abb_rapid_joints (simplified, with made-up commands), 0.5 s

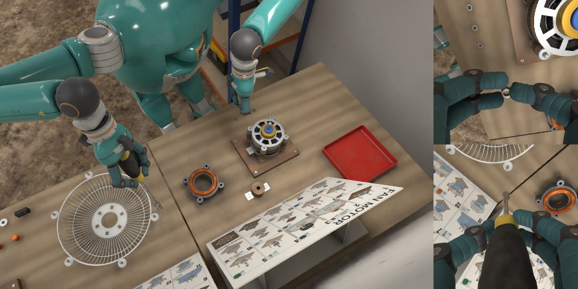R joints 125 112 -71 121 105 -90 -84, 439 -371 261, 35 1 -94, -52 83 -19, 15, tips 0 -17 145, 12 15 145, -12 16 146. L joints 146 45 -99 108 -60 71 56, 407 -11 158, 0 -2 -100, 88 -48 1, 2, tips 0 12 129, 12 -6 130, -12 -9 131. Torso joints 387. Base. Camera 777 -405 930, -37 29 -88, 66 75 -3
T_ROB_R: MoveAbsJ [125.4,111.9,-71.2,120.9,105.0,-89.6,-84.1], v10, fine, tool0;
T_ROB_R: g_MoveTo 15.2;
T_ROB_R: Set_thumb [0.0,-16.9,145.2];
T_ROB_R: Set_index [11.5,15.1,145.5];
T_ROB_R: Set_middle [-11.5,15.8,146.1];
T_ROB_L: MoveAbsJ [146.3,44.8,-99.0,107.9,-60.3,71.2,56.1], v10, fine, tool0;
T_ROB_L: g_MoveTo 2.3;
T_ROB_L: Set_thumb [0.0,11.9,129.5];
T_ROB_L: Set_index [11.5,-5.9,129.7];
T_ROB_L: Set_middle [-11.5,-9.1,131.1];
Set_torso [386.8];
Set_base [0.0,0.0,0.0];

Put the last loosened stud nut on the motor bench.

T_ROB_R: MoveAbsJ [125.5,111.9,-71.1,120.8,105.0,-89.8,-84.1], v10, fine, tool0;
T_ROB_R: g_MoveTo 0.5;
T_ROB_R: Set_thumb [0.0,3.2,136.2];
T_ROB_R: Set_index [11.5,-1.8,137.6];
T_ROB_R: Set_middle [-11.5,-1.0,139.2];
T_ROB_L: MoveAbsJ [144.2,41.2,-105.7,118.1,-68.4,59.1,82.1], v200, fine, tool0;
T_ROB_L: g_MoveTo 0.1;
T_ROB_L: Set_thumb [0.0,8.0,127.5];
T_ROB_L: Set_index [11.5,-4.9,128.8];
T_ROB_L: Set_middle [-11.5,-4.0,129.0];
Set_base [-0.2,0.0,0.0];
